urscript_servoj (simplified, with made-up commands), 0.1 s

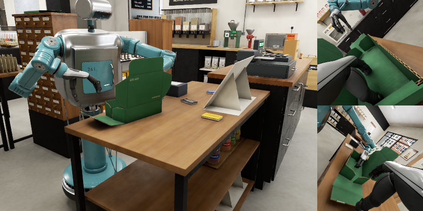R joints 53 41 -14 91 -85 91 132, 525 -241 149, 7 28 -96, 22 93 29, 81, tips 15 -2 124, 21 94 126, 4 95 125. L joints 83 33 -86 92 91 -51 -27, 509 52 17, 0 -1 -100, -18 98 -1, 69, tips 15 -2 124, 21 -86 125, 5 -85 125. Torso joints 243. Base. Camera 1520 -668 425, -73 61 -30, 64 77 0
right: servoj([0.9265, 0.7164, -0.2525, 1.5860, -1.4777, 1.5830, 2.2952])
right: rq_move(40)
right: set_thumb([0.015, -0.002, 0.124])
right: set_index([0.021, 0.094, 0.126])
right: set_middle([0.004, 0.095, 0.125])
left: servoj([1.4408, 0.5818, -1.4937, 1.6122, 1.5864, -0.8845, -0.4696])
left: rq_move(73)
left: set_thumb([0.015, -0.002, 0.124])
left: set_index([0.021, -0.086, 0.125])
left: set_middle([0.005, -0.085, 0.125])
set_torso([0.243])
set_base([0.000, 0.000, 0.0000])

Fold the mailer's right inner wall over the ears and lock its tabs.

right: servoj([0.8069, 0.7064, -0.1596, 1.5177, -1.4096, 1.4993, 2.1653])
right: rq_move(55)
right: set_thumb([0.015, 0.004, 0.125])
right: set_index([0.021, 0.093, 0.125])
right: set_middle([0.004, 0.093, 0.125])
left: servoj([1.4097, 0.5836, -1.5011, 1.5927, 1.5859, -0.8630, -0.5005])
left: rq_move(113)
left: set_thumb([0.015, -0.010, 0.124])
left: set_index([0.021, -0.084, 0.125])
left: set_middle([0.005, -0.086, 0.125])
set_torso([0.242])
set_base([0.000, 0.000, 0.0002])
